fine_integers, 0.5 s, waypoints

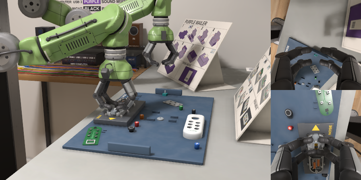R 389 -45 38, 0 -1 -100, -100 -2 0, 11, tips 18 -13 132, 18 14 131, -18 6 131, -18 -6 131. L 446 298 108, 0 0 -100, 89 46 0, 20, tips 18 18 131, 18 -18 131, -18 -17 130, -18 18 131. Base. Camera 692 -898 331, -27 93 -25, 96 28 -1
38856,-4547,3767,22389,-21976,58,1076,1843,-1317,13155,1842,1359,13145,-1842,639,13076,-1842,-640,13065,44589,29771,10793,16381,26797,-20,1969,1846,1808,13080,1842,-1761,13090,-1842,-1739,13041,-1842,1764,13052,0,0,0

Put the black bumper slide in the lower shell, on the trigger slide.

39162,-6040,5810,22193,-22176,26,1806,1842,-1669,13053,1842,1683,13040,-1842,1561,13058,-1842,-1536,13059,36977,20063,7018,10829,29514,-57,2051,1846,1858,13074,1842,-1851,13088,-1842,-1828,13039,-1842,1850,13049,13,-18,-2
